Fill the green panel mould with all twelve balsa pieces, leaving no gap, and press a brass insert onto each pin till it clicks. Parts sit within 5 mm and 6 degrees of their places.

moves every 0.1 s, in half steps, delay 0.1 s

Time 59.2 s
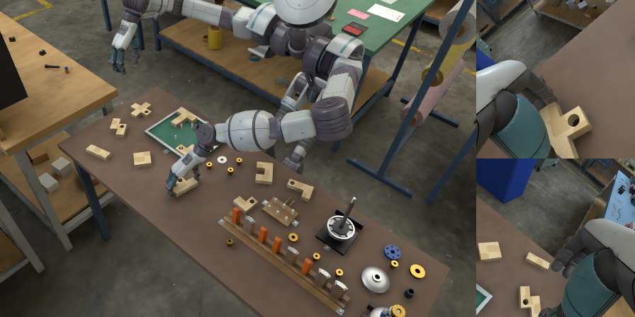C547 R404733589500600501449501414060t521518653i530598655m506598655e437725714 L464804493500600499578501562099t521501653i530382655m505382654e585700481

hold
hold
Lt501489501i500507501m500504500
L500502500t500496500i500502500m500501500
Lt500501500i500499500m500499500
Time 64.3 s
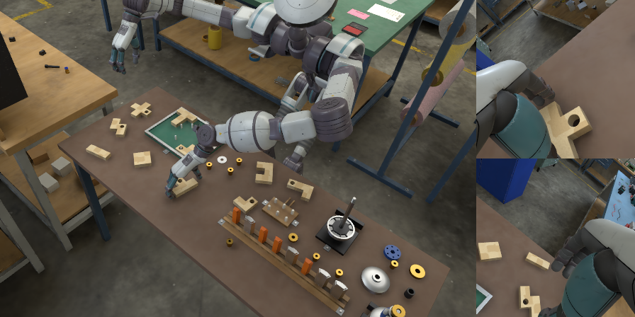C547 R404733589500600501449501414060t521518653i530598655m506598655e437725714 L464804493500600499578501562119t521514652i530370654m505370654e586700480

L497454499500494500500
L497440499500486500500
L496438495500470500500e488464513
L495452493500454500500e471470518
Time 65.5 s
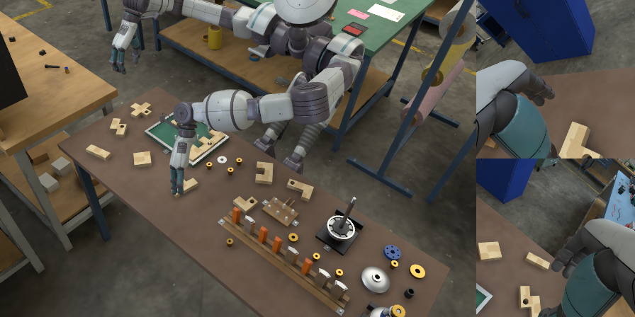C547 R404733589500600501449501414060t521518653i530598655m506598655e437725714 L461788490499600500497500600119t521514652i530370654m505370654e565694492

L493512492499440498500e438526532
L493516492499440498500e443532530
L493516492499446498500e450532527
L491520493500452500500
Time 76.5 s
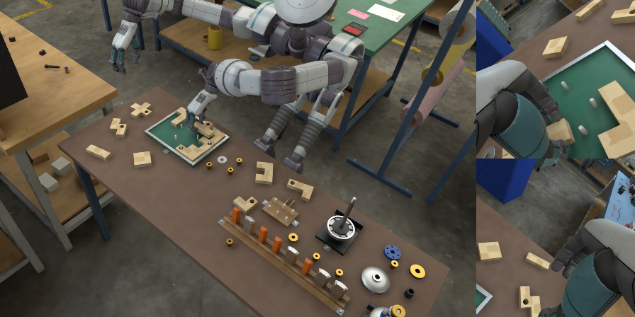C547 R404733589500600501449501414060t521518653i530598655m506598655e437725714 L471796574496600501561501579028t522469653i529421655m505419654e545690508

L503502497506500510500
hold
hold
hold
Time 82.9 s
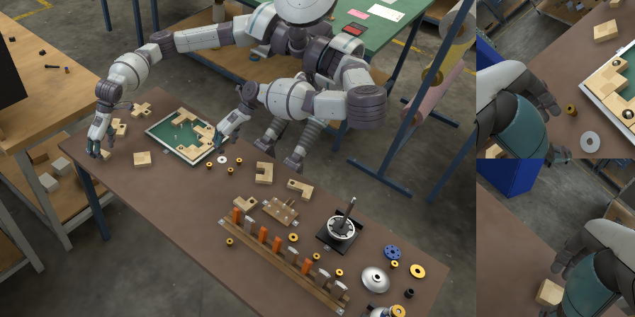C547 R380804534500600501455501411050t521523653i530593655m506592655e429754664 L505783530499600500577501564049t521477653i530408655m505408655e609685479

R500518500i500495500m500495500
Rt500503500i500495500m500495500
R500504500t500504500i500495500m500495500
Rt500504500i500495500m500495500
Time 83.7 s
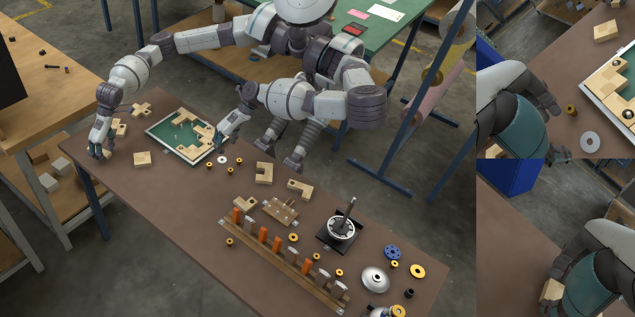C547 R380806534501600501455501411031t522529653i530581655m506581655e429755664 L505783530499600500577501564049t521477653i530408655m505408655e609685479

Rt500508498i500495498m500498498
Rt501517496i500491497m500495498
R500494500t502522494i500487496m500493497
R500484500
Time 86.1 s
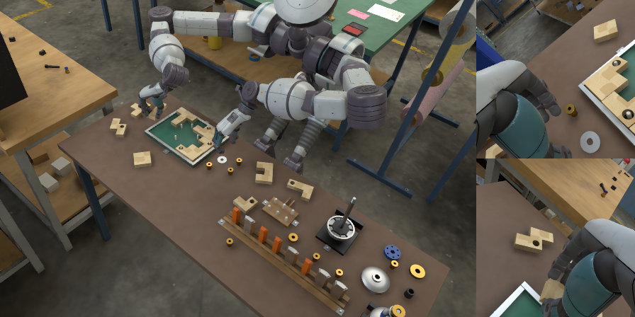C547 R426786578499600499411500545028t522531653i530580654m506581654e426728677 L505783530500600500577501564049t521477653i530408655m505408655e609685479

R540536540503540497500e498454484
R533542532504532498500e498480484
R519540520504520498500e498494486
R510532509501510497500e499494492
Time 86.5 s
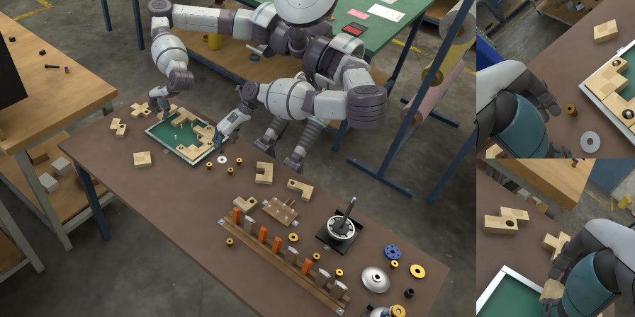C547 R433793585499600500423499564028t522531653i530580654m506581654e425722675 L505783530500600500577501564049t521477653i530408655m505408655e609685479

R503516501
hold
hold
hold
R501506497
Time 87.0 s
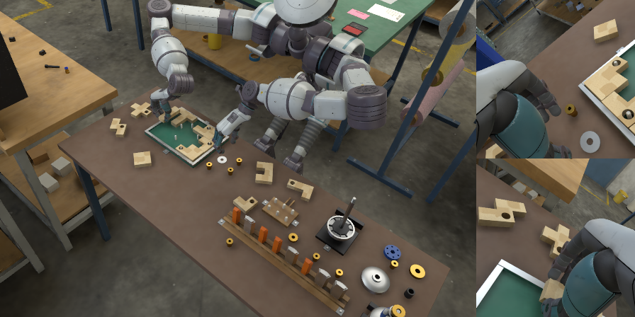C547 R433795585500600500424500565028t522531653i530580654m506581654e425721675 L505783530499600500577501564049t521477653i530408655m505408655e609685479

R505512496501500502500e498490490
R505514496e498484490
R501512497e500486489
R502512499e500486494 L500500500
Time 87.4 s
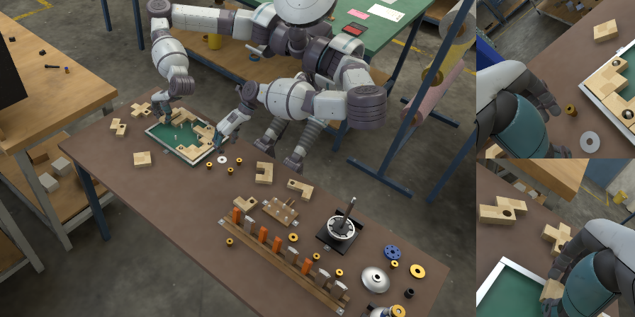C547 R434797584499600500424499565028t522531653i530580654m506581654e425719672 L505783530500600500577501564049t521477653i530408655m505408655e609685479

R504514500e500486489
R504510498e500488494
R501508497e500484494
R501508502e500484496
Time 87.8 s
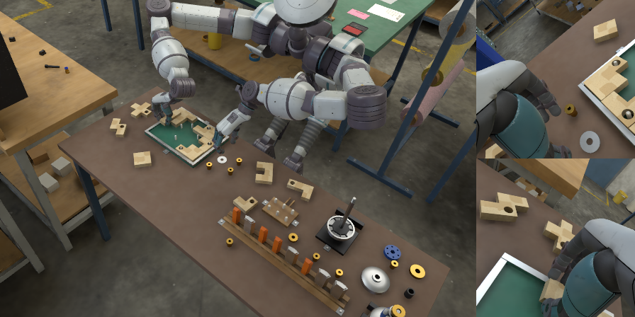C547 R434800584499600500424500565028t522531653i530580654m506581654e425717671 L505783530499600499577501564049t521477653i530408655m505408655e609685479

R500508504e500486500
hold
hold
hold
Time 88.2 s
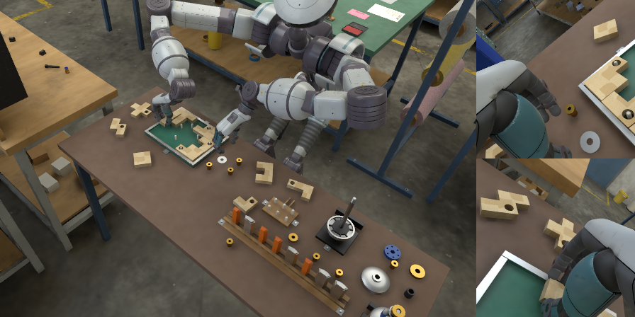C547 R434801584500600500424500565028t522531653i530580654m506581654e425715671 L505783530499600500577501564049t521477653i530408655m505408655e609685479

hold
Rt501516496i499490497m501494498
R500502500t500505499i500497499m500498499
Rt500499500i500501500m500501500
hold
Ri500501500m500501500
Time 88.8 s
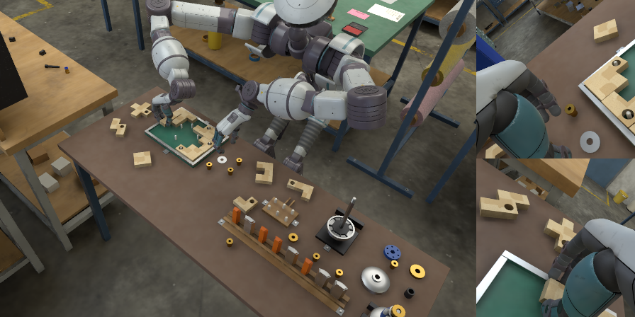C547 R434801584500600500424499565032t522529653i530581654m506582654e425715671 L505783530499600500577501564049t521477653i530408655m505408655e609685479

Rt500499500i500501500m500501500
Rt500497500i500503500m500503500
Rt500493500i500509500m500508500
Ri500509500m500509500
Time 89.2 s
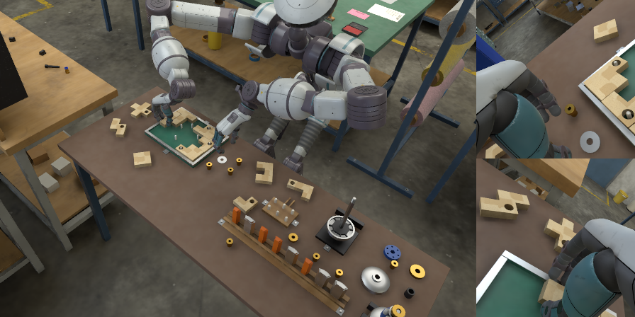C547 R434801584500600500424499565039t522526653i530586654m506586654e425715671 L505783530499600500577501564049t521477653i530408655m505408655e609685479

Rt500497500
Rt500502500i500501500m500501500
R500494500t500499500i500503500m500503500
R500484500t500495500i500506500m500506500
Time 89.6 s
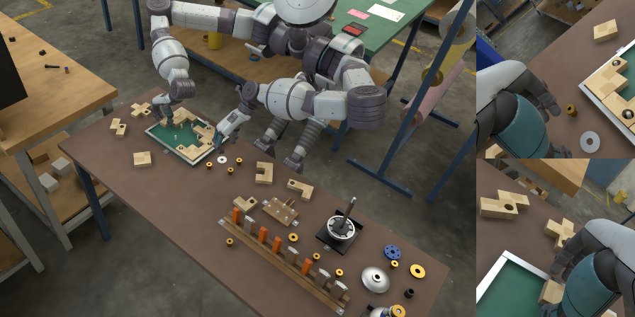C547 R434801584500600500424499565047t522524653i530592654m506592654e425715671 L505783530499600500577501564049t521477653i530408655m505408655e609685479

R498472494500502500500t500491500i500509500m500509500e500478496
R497460488500504500500t500489500i500510500m500510500e504460483
R492456464500510500500t500489500i500511500m500510500e503448460
R486458441500520500500t500489500i500511500m500511500e504444431
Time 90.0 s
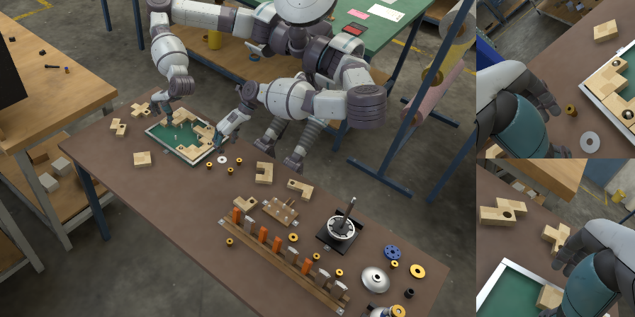C547 R433794582499600500426500567072t521512653i530604655m506604655e426708668 L505783530499600499577501564049t521477653i530408655m505408655e608685479

R478466414502528499500t500489500i500511500m500511500e505452403
R471470397502534499500t500491500m500508500e513446380
R470482389502536499500t500495500e518458371
R469488387500536500500e522478374
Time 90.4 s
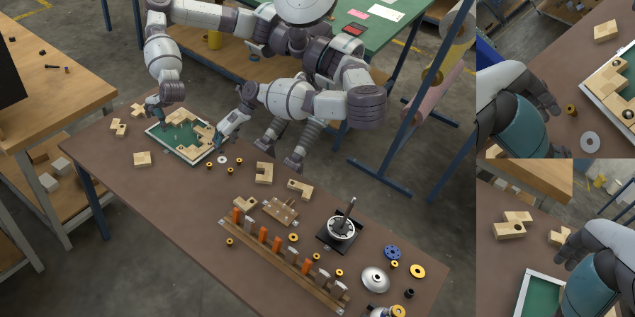C547 R428788563500600501443499582094t521501653i530615655m506615655e428698645 L505783530500600499577501564049t521477653i530408655m505408655e608685479

R471496387498536501500e523502378
R470504389498536501500e533496374
R473516398498534501500e537500379
R475522408499530503500e535516395
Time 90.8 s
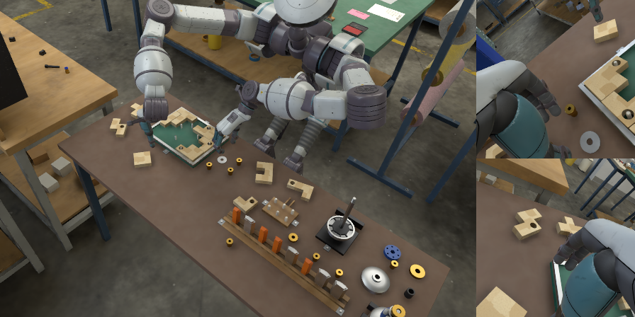C547 R423789541501600501465499594095t521500653i530615655m506616655e434698620 L504783530500600499577501564049t521477653i530408655m505408655e608685479

R480530430498522501500e526530420
R485536454498516501500e518532443
R490534476498508501500e509526470
R496526491
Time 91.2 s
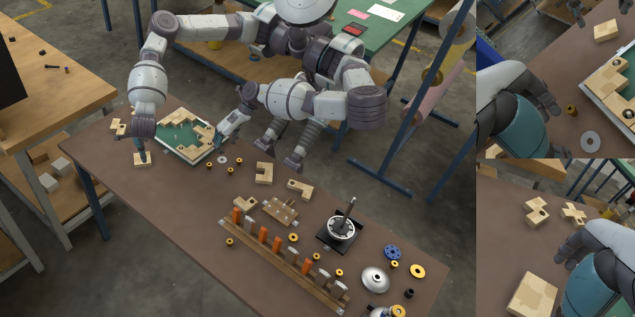C547 R420795530501600501477499597095t521500653i530615655m506616655e438704607 L504783530499600499577501564049t521477653i530408655m505408655e608685479

R499516498
hold
hold
R501512502t500502500i500499500m500499500
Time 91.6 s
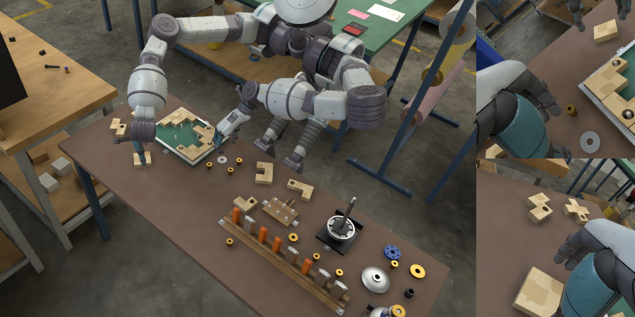C547 R420797529501600501477500597095t521500653i530615655m506616655e438705607 L505783530499600499577501564049t521477653i530408655m505408655e609685479

R503524501t500505500i500496500m500496500
R503536501t500506500i500495500m500495500
R502534499t500506500i500495500m500495500
R500528500t500506500i500495500m500495500
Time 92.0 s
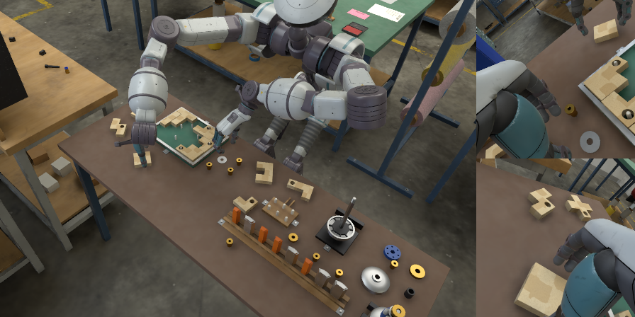C547 R420803529501600501477500597084t521506653i530610655m506611655e438708606 L505783530499600500577501564049t521477653i530408655m505408655e609685479

R500518500t500505500i500495500m500495500
R500508500t500505500i500495500m500495500
Rt500505500i500495500m500495500
R500500500t500505500i500495500m500495500
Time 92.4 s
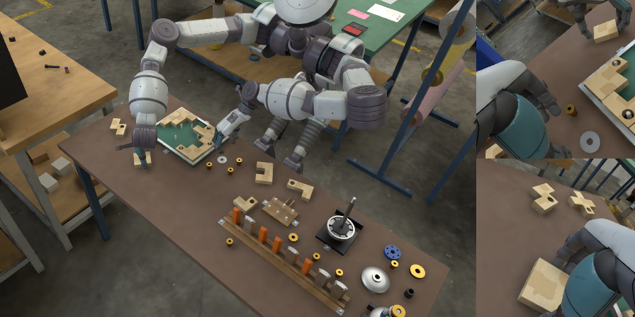C547 R420806529501600501477500597071t521512653i530604655m506604655e438710606 L505783530499600500577501564049t521477653i530408655m505408655e609685479

Rt500504500i500495500m500495500
Rt500504500i500495500m500495500
Rt500501500i500499500m500499500
Rt500507500i500497500m500499500
Rt501513499i500493499m500497499
Rt501516499i500491499m500495499
R500496500
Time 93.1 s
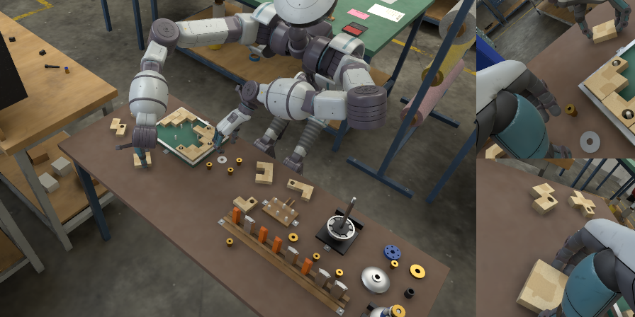C547 R420806529501600500477500597064t522516653i530600654m506600655e438710606 L505783530499600500577501564049t521477653i530408655m505408655e609685479

R500488500t501516498i500489499m500494499
R501472502
R502456504500498500500
R505442517500492500500
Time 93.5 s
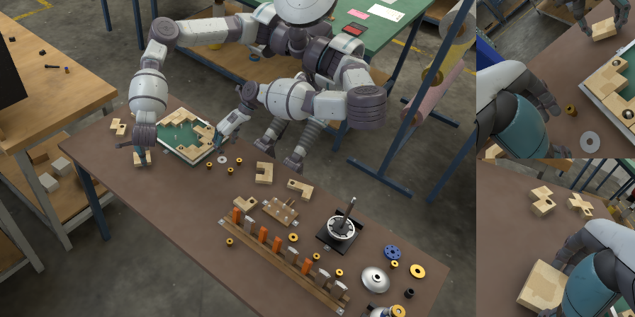C547 R420801530500600500477500597063t522516653i530600654m506600654e438707607 L505783530500600500577501564049t521477653i530408655m505408655e609685479

R511438537500484500500
R516444560500476500500
R521458578502468499500e477448587
R523474588502464499500
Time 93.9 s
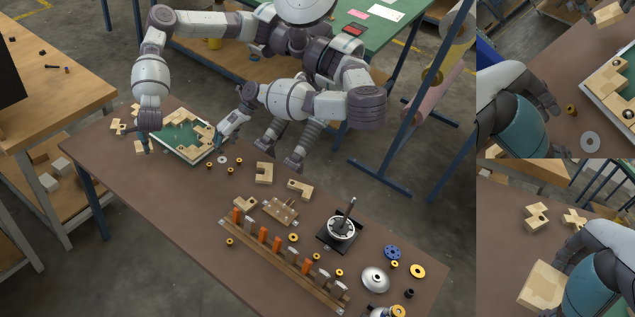C547 R423790540500600500462500592063t522516653i530600654m506600654e434698620 L505783530499600500577501564049t521477653i530408655m505408655e609685479

R524484590502464499500
R524498590501464497500
R523504588501464497500
R521514582502466499500
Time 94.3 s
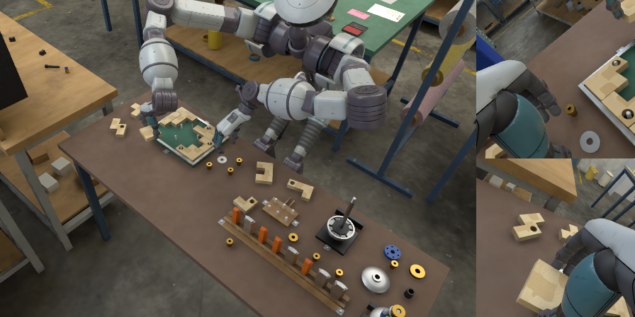C547 R428788558500600500439500579063t522516653i530600654m506600654e430693641 L505783530499600500577501564049t521477653i530408655m505408655e609685479

R519518572500470500500e491500577
R516522560502474499500e494502563
R513524547501480497500e495504552
R508526531502488499500
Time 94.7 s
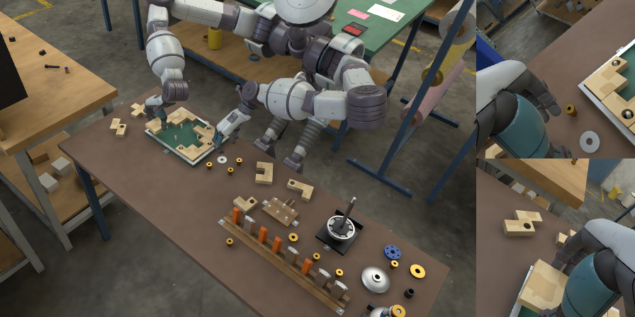C547 R431792571500600501425500567063t522516653i530600654m506600654e428694654 L505783530499600500577501564049t521477653i530408655m505408655e609685479

R504522516500494500500
R500514506
R501506502
hold
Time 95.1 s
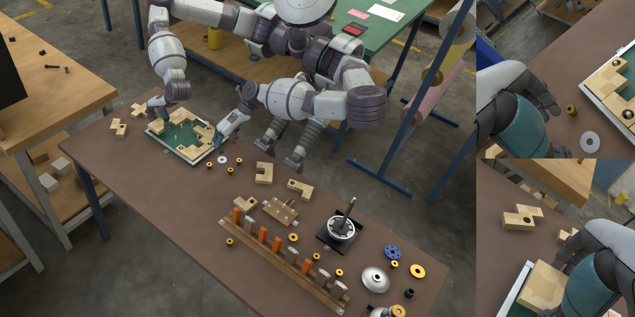C547 R431795573500600501423500564063t522516653i530600654m506600654e428695656 L505783530499600500577501564049t521477653i530408655m505408655e609685479

hold
R500506500
R499512498
R499516498
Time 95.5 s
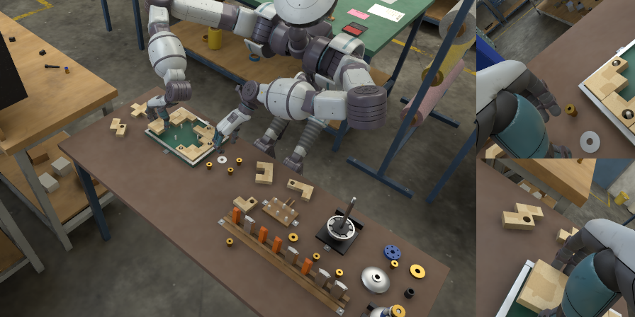C547 R432796573501600501424500565063t522516653i530600654m506600654e428696656 L505783530499600500577501564049t521477653i530408655m505408655e609685479

R500516500
R501514502
R503512503
R503510501
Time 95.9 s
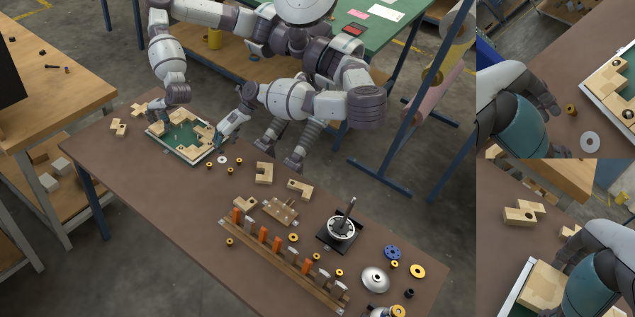C547 R432799573500600501424500565063t522516653i530600654m506600654e427697655 L505783530499600500577501564049t521477653i530408655m505408655e609685479

R501510502
R498508501
R496508502
hold
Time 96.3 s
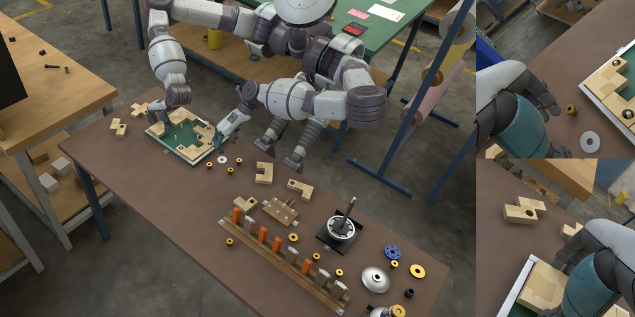C547 R431801573500600501424500565063t522516653i530600654m506600654e427698655 L505783530499600500577501564049t521477653i530408655m505408655e609685479

R498502501
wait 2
Rt500508500i500495500m500497500
R500502500t500501500i500499500m500499500
Rt500499500i500501500m500501500
hold
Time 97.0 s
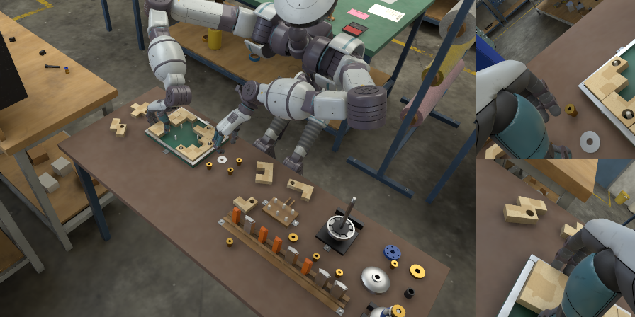C547 R431801574500600501424500565066t521514653i530600655m506600655e427699655 L505783530499600500577501564049t521477653i530408655m505408655e609685479

Rt501500500i500501500m500501500
Rt500499500i500501500m500501500
Rt500495500i500505500m500505500
Rt500493500i500507500m500507500
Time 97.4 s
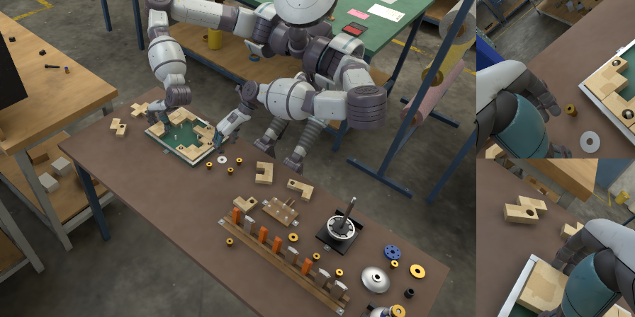C547 R431801574500600501424500565070t522512653i530603654m506603655e427699655 L505783530499600500577501564049t521477653i530408655m505408655e609685479

R500492500t500495500i500505500m500505500
R500484500t500498500
R500476500
R500476500t500501500
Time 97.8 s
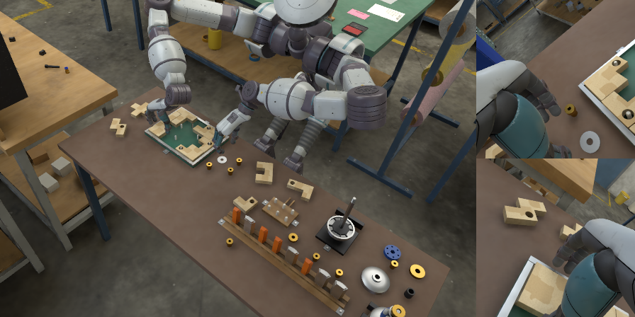C547 R431799574500600501424500564080t522508653i530608655m506608655e427698656 L505783530499600500577501564049t521477653i530408655m505408655e609685479

R500484500
hold
R500500500
hold
Ri499500500
R502494499t500504500i499496500m500496500 L501494497
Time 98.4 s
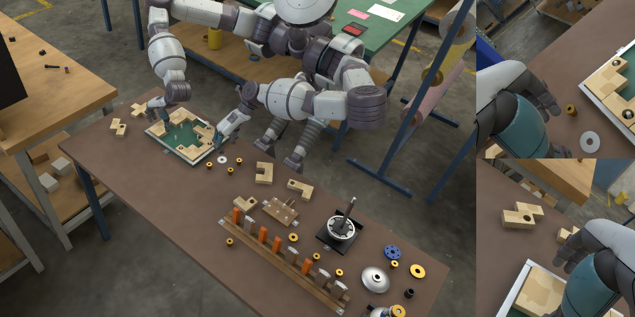C547 R431797574500600501424500565079t522508653i530608654m506608655e427697656 L505783530499600500577501564049t521477653i530408655m505408655e609685479

R504486498t500505500i500495500m500495500 L504486494
R513472495t500505500i500495500m500495500e505480496 L514474481
R523456488t500505500i500495500m500495500e507472491 L532466463
R539436480i500495500m500495500e510464483 L551462436
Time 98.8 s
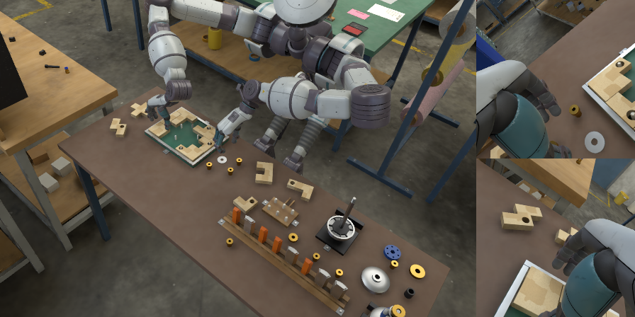C547 R433792573501600500424500565068t522514653i530602655m506602655e428694656 L507778527500600499577501564049t521477653i530408655m505408655e616683479

R553422472t499500500i500499500m500499500e514460475 L570466413e641506496
R564414467t500504500i500497500m500498500e516454465 L581472397e659516504
R570410465t500501500i500499500e518450460 L585478392e661528512
R570414465t500502500e521450457 L585488392
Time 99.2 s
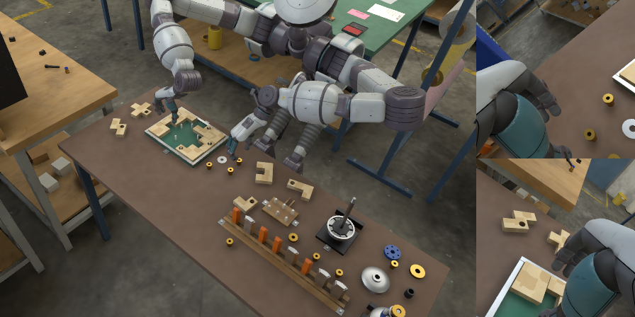C547 R445775567500600500424500564061t522517653i530598655m506599655e431685650 L523773508499600500577501564049t521477653i530408655m505408655e646686479

R570416465 L583490392500500500500e648584517
R570418465 L583496392e641600522
R573418461 L586500389e631602530
R573422461 L585502387e615578539
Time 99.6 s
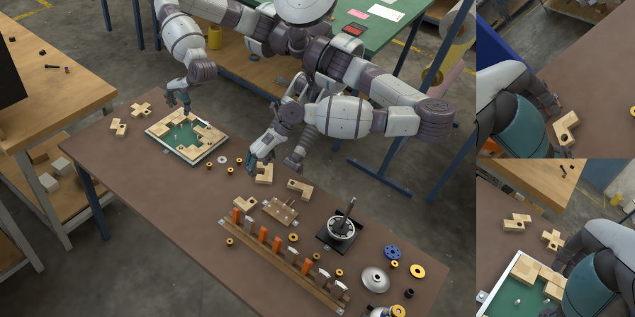C547 R459758560500600500424500564061t521517653i530598655m506598655e436675641 L539771486500600500577500564049t521477653i530408655m505408655e674703484

R570430465 L588506388e598560544
R561442469 L586510389e588544546
R550458473 L584514390e577538544
R537476480 L580518394e562532540
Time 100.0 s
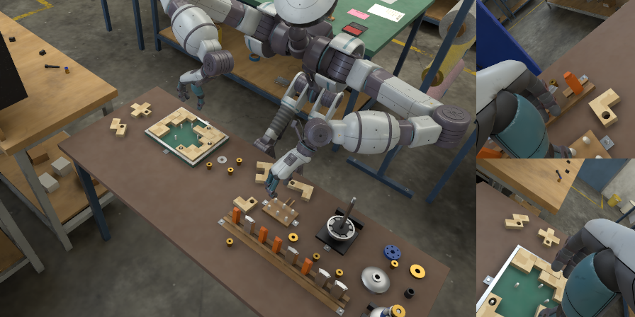C547 R472747553500600501424500565061t521517653i530598655m506598655e442667632 L557773463500600500577500564049t521477653i530408655m505408655e693714493

R523490488 L573524403
R513502495 L562530420
L548532439
L533532458
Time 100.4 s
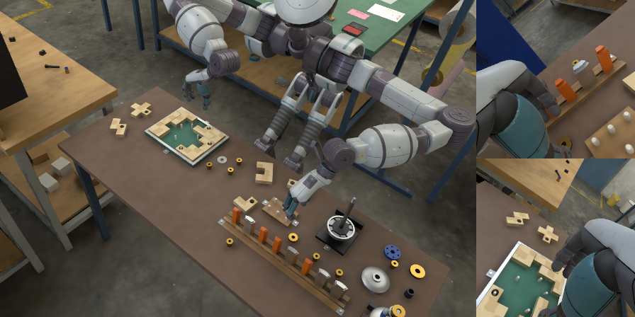C547 R475745551500600501424500564061t521517653i530598655m506598655e444666629 L571779446500600500577500564049t521477653i530408655m505408655e700719498

L517528478
L505518491
L501508497
hold
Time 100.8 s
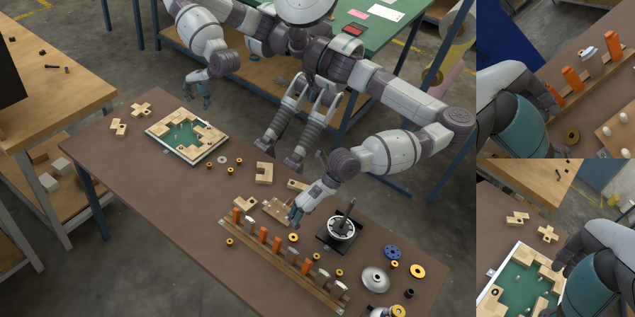C547 R475745551500600501424500564061t521517653i530598655m506598655e444666629 L573783443500600500577500564049t521477653i530408655m505408655e701720499

L500500500
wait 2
R502502499
R506504498499502498500
R511506495498504496500e503494497
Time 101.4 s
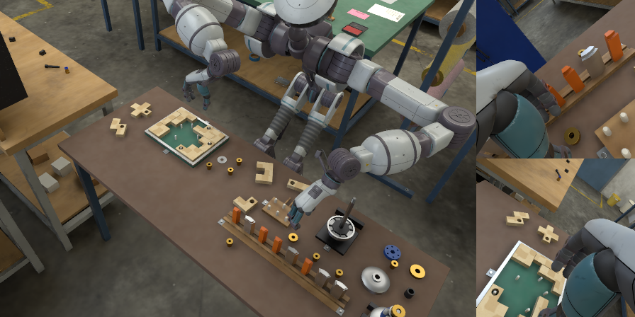C547 R476746551501600501424500565061t521517653i530598655m506598655e444666629 L573783443500600500577500564049t521477653i530408655m505408655e701720499

R517508495495504493500e504494498
R527508493492506490500e502496499
R536512492490510487500e502498499
R543514489491512482500e503496497
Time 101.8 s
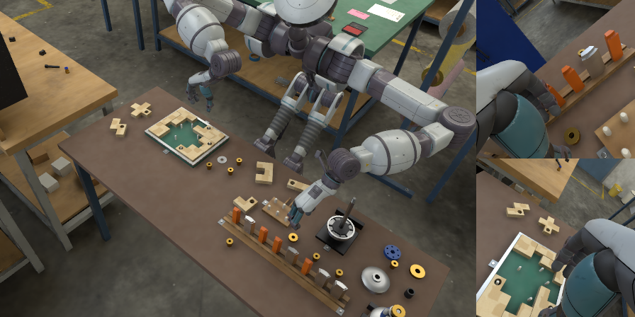C547 R481748550507600496427508568061t521517653i530598655m506598655e444665628 L573783443500600500577500564049t521477653i530408655m505408655e701719499

R549516488490516480500e503496497
R557512487489518479500e504494498
R566512486488522475500e506494498
R576512484487526473500e505494496
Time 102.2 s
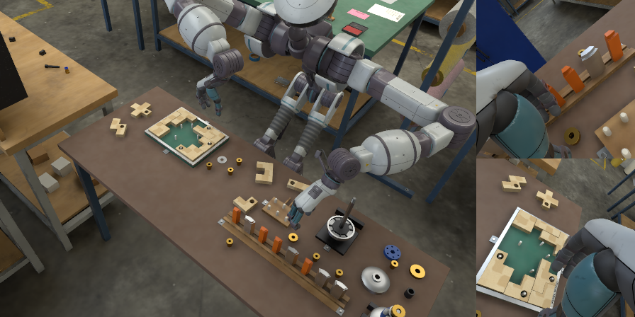C547 R493751547519597487438523575061t521517653i530598655m506598655e446664627 L573783443500600500577500564049t521477653i530408655m505408655e701720499

R581508482486530471500e505494496
R589504479486534467500e506492498
R592500477489538463500e506492498
R599494477491542463500e507492495
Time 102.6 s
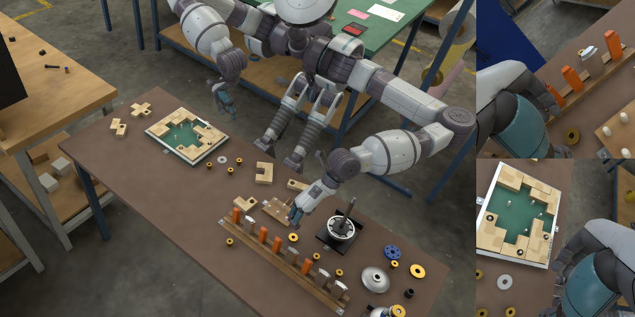C547 R511752542534590472464540584060t521517653i530598655m506598655e447662626 L573783443500600500577500564049t521477653i530408655m505408655e701719499

R602486473493546462500e506494493
R604478470496552458500e507492495
R603472466499556455500e507492495
R601466463503560455500e507492495
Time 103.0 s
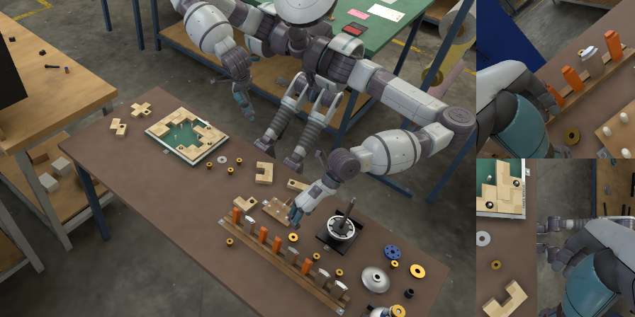C547 R532748536543579455506547588060t521518653i530598655m506598655e450659624 L573783443500600500577500564049t521477653i530408655m505408655e701719499

R598458460505562455500e507494495
R592454456511566452500e505496496
R586448452514570451500e505496496
R576446447518572449500e506496493
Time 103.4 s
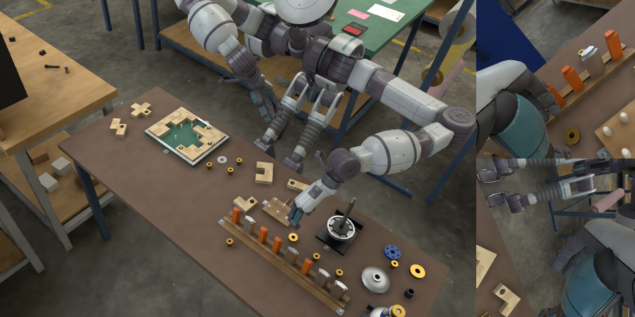C547 R551739527541570441557531576060t521517653i530598655m506598655e452657622 L573783443500600500577500564049t521477653i530408655m505408655e701720499

R567444442521574450500e506494493
R555444439524574449500e506496493
R542448435528576447500e506498493
R529452434531578448500
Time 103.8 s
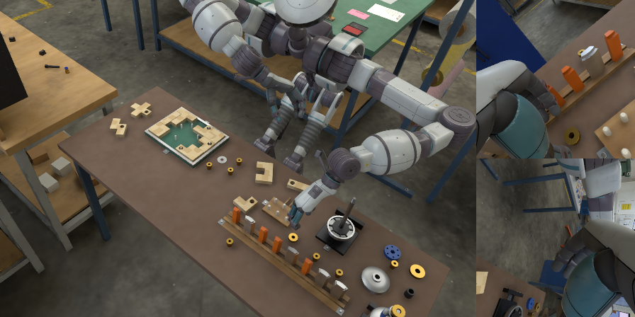C547 R562728514530569435593495537060t521518653i530598655m506598655e455654620 L573783443500600500577500564049t521477653i530408655m505408655e701720499

R516456433533578448500
R503462434534578447500
R489472437535580449500
R480482441536580451500
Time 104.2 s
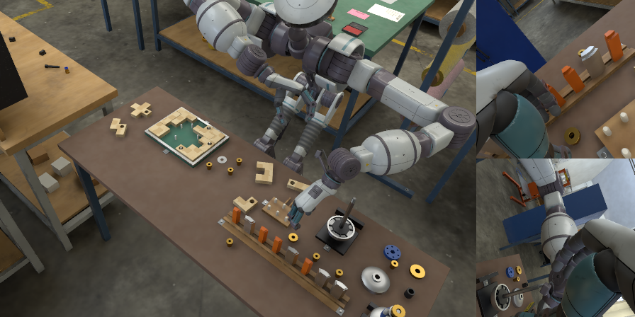C547 R563721501520577440589460479060t521518653i530598655m506598655e458651619 L573783443500600500577500564049t521477653i530408655m505408655e701720499

R472490447536578451500
R462500455535578453500
R457508464533576458500e504500490
R456514477530574464500
